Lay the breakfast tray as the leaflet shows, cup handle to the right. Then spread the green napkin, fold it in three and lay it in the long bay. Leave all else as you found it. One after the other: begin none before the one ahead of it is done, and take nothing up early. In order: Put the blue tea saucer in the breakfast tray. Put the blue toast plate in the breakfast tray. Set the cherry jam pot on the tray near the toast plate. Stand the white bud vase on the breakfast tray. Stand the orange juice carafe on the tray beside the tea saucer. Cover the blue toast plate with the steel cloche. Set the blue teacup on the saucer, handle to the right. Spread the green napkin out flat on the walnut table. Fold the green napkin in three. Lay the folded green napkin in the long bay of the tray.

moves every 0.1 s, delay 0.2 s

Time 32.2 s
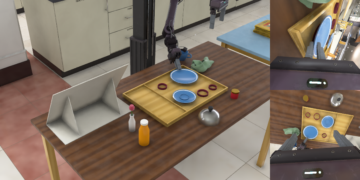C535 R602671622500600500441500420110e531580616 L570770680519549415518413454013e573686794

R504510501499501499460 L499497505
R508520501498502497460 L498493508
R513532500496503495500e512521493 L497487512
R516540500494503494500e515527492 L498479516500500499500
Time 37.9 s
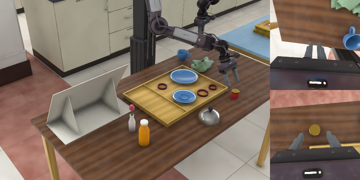C535 R636757618533585460423500436068e532683650 L614744752504600507424508436012e624660820

R505518495
R506520493
R506519493
R504515494
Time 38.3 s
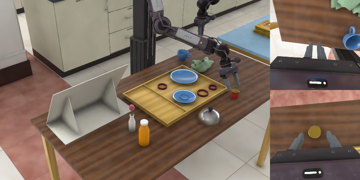C535 R638765615533585460423500436068e538683651 L614744752504600507424508436012e624660820

R503512495
R502508496500500499500
R500505497
R500501499
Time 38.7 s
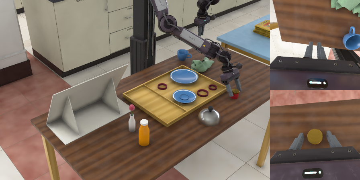C535 R640771613533585460423500436068e544681653 L614744752504600507424508436012e624660820

hold
hold
R499499500500500500460
R498500500500500500460
R499499500500500500460
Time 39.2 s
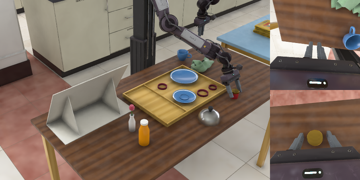C535 R641772612534585460423500436068e545681653 L614744752504600507424508436012e624660820

R498499500500500500460
R499499500500500500460
R498499500500500500490
R499497500500500500490
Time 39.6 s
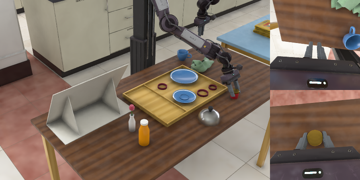C535 R641772612533585460423500436042e545681653 L614744752504600507424508436012e624660820

R499494500500500500490
R496487500500501500500
R489480502500502500500
R480475504500504499500
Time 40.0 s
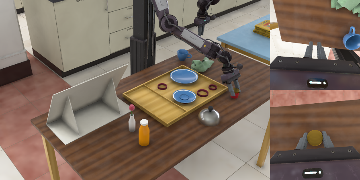C535 R640769612533585460423500437042e543681652 L615744752504600507424508436012e624660820

R469474506500505499500
R461478507500506500500
R455485509500507500500
R452492510499508500500e459498494
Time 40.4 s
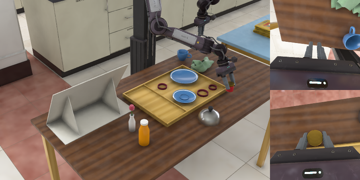C535 R628759615531585458419500442042e526684650 L614744752504600507424508436012e624660820

R450497510499508500500
R449500510500507500500
R449501511500507500500
R449500511500508500500
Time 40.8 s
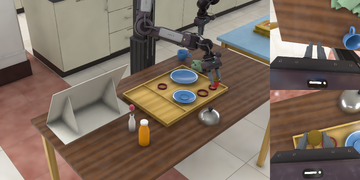C535 R607757621526585454413500451042e507683649 L614744752504600507424508436012e624660820

R449500511500508500500
R449500511500507500500e469484491
R449501511500507501500e472482490
R449500510500507501500
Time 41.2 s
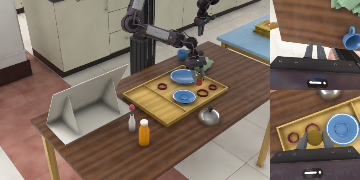C535 R585757626521585452408501461042e491677647 L614744752504600507424508436012e624660820

R449500511500507500500
R449501512499507500500
R450503511499508500500
R452507510500508500500
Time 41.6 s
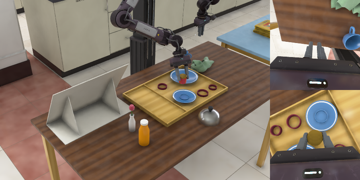C535 R563757632515585450404500472042e480668645 L614744752504600507424508436012e624660820

R455512510500507500500e487489501
R464513509500505500500
R475510506500504500500
R485506503
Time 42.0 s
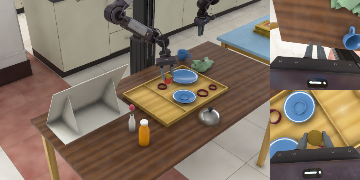C535 R544761637510585449402501481042e474663645 L614744752504600507424508436012e624660820

R494502501
hold
hold
hold
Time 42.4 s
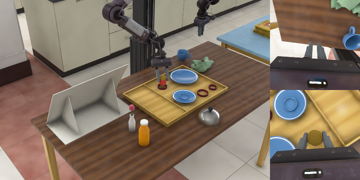C535 R541763637509585449401501483042e472663646 L614744752504600507424508436012e624660819

hold
hold
R500500502
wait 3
R499501500499500500500
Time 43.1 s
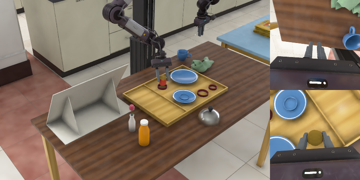C535 R541763638509585449401501483042e473663646 L614744752504600507424508436012e624660820

R498504500
R498507500499500501500
R499508501
R499509501
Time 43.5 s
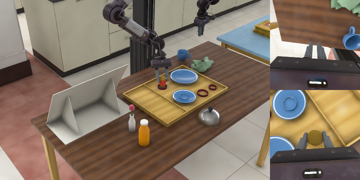C535 R540765637509585448401500483042e473664647 L614744752504600507424508436012e624660820

R499509500
R500507500
R500504501
hold
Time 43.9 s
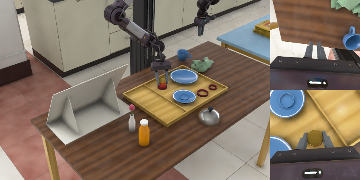C535 R540769637508585447401499483042e474666649 L614744752504600507424508436012e624660820

R499500500
hold
hold
R499500500500500500520
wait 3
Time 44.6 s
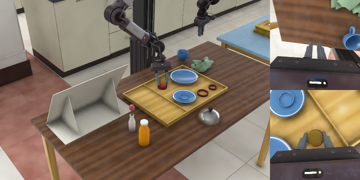C535 R540770638508585448401500483042e474666649 L614744752504600507424508436012e624660819

hold
hold
R499498502
R499494504
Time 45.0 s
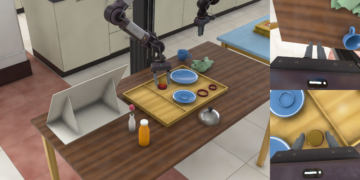C535 R540770637508585448401499483062e474666649 L614744752504600507424508436012e624660820

R498485508
R497475513
R495467511499501500500e498493492
R492462504498503500500
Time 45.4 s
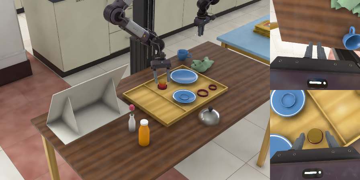C535 R540763641509585448401500483062e473665648 L614744752504600507424508436012e624660820

R489464490498505500500
R485471473497507501500
R482480459495509501500
R480489452495511501500
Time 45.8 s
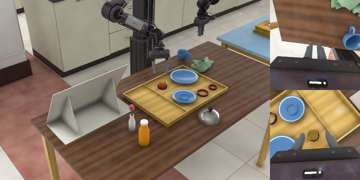C535 R535748637504583445401499490062e471658642 L614744752504600507424508436012e624660819

R479495449495511500500
R478497449495511500500
R478498450496511501500
R479498450496511501500e488486506
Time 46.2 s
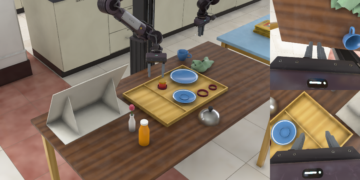C535 R526746615494579439400498507062e467644635 L614744751504600507424508436012e624660819

R479498450495510500500
R479498449495510500500
R478498450496511501500
R478498450496511501500e497517516
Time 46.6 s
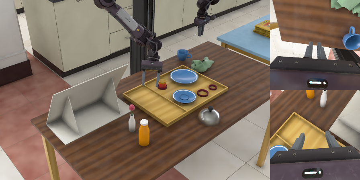C535 R516745593483575436403497523062e462642641 L614744752504600507424508436012e624660820

R479500451495511500500e504518508
R480504452495511500500e511521502
R482511456495510501500
R484519462496509501500
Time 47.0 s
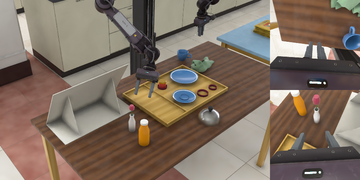C535 R506746571471570435408498539062e463651645 L614744751504600507424508436012e624660820

R488520471496508500500
R492516482497506500500
R496510491
hold
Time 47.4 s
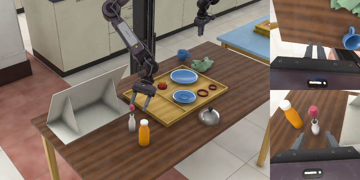C535 R500755557462566435414500550062e472660643 L614744751504600507424508436012e624660820

R499499501
hold
hold
hold
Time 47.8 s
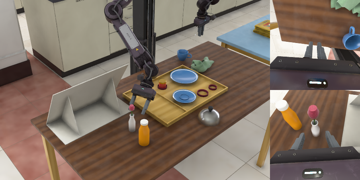C535 R499756556462566435414500550062e473661643 L614744751504600507424508436012e624660820

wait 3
R499502498
R497506495
R494512492500501500500
R492516489
R491517487
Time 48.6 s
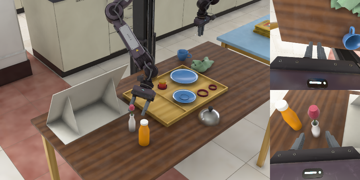C535 R498758554462566435414500551062e476663642 L614744751504600507424508436012e624660820

R491515487
R492513489
R494510491
R496506494
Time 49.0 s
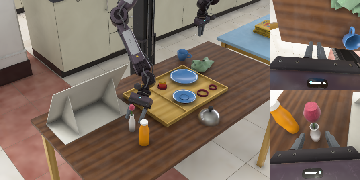C535 R494766548461566436414500551062e483668641 L614744751504600507424508436012e624660820

R497504497
hold
hold
R500499501
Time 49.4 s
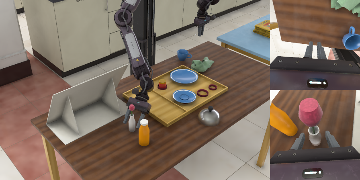C535 R492769545461566436414500551062e486669640 L614744751504600507424508436012e624660820

R500499501499500500460
R500499501499500499460
R500499501500500499460
R499498501500500500500
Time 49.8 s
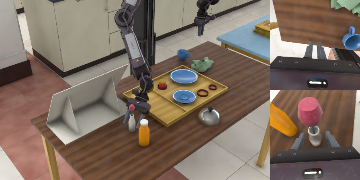C535 R493769545462566435414500551062e486669640 L614744751504600507424508436012e624660820

hold
R500499501500500500460
R500499501500500500461
hold
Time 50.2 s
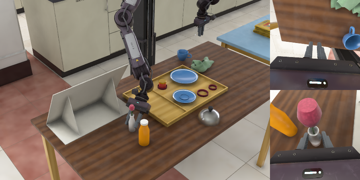C535 R492769545462566435414500551033e486669640 L614744751504600507424508436012e624660820

hold
R500495501
R501491502
R506486506500498500500e486489498
R514483512500495500500
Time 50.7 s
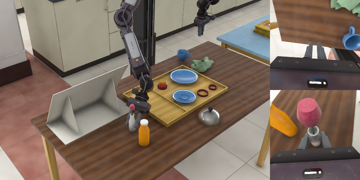C535 R493767545462566435414500551033e485669640 L614744751504600507424508436012e624660820

R525483520500492500500
R534485527500490500500
R539486530499489500500
R541487531499488500500e493489495
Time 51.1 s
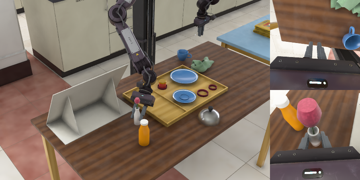C535 R503760553469566432409500541033e477663641 L614744751505600507424508436012e624660820

R542489532500487500500e497489492
R543489532500487500500e500492492
R542490532500488500500e503496493
R543492533500487500500e507500493
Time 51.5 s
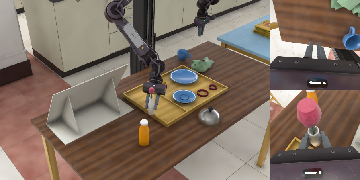C535 R523755566483566427403500523033e474658638 L614744751504600507424508436012e624660820

R543495533499487500500e511505494
R543498533499487500500e514509496
R543499533500487500500e516512498
R544499534500487500500e517513499
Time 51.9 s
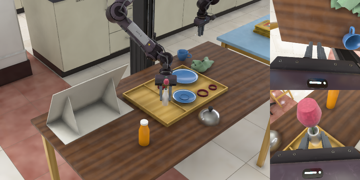C535 R542753580497566425400500504033e479660636 L614744751504600507424508436012e624660820

R543500534500488500500e518515501
R543499534500488500500e519515502
R543499534500487499500
R543500534500487499500
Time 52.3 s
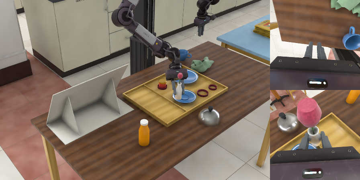C535 R562753594511566426401500485033e486666635 L614744751504600507424508436012e624660820

R542502534500487500500
R543503534500487500500
R543504534500487500500e525515507
R542505534500487500500e526514507
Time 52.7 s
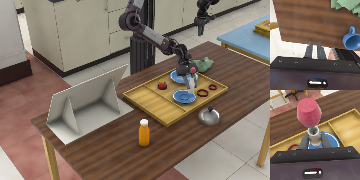C535 R582754608526566429406500466033e496673638 L614744752504600507424508436012e624660820

R542506534500487499500e525513509
R541507534500488499500e525512511
R539506533500488500500e525511511
R536506531500488500500e523509510
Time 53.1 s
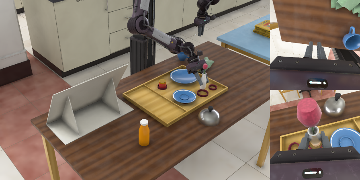C535 R601757622539566435414500448033e507679642 L614744752504600507424508436012e624660820

R527504523500491500500
R517502515501495500500
R507501507501497500500
hold
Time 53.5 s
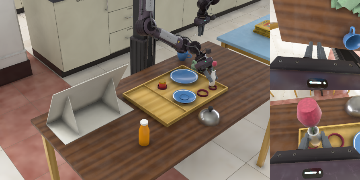C535 R614760632547566441422500437033e515682646 L614744752504600507424508436012e624660820

hold
R499499500
hold
hold
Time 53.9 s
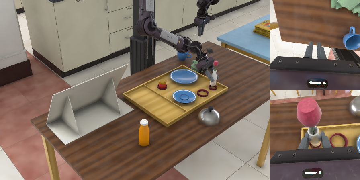C535 R615760632548566442423500436033e515682645 L614744752504600507424508436012e624660820

R499501500
R500503501
R500505501
R500507501
R500508501
